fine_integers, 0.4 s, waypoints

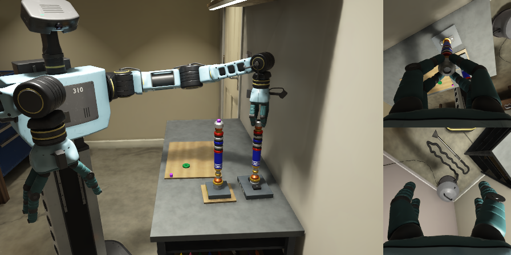R 529 -173 313, 0 0 -100, 0 100 0, 112, tips 19 -66 131, 19 66 131, -19 66 131, -19 -66 131. L 518 539 293, 1 0 -100, 42 -91 0, 6, tips 20 11 130, 19 -12 130, -19 -12 129, -19 12 129. Base. Camera 1080 -300 658, -70 62 -36, 67 74 -2
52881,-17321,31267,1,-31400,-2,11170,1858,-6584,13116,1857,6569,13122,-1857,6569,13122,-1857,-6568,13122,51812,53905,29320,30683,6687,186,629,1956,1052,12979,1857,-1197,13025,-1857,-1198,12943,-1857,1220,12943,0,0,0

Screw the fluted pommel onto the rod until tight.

53016,-17218,31227,2,-31395,-5,11170,1858,-6583,13116,1857,6567,13122,-1857,6567,13122,-1857,-6568,13122,51778,53924,28609,31077,4954,94,0,1883,203,12648,1857,352,12352,-1857,174,12329,-1857,-202,12319,-13,-18,0
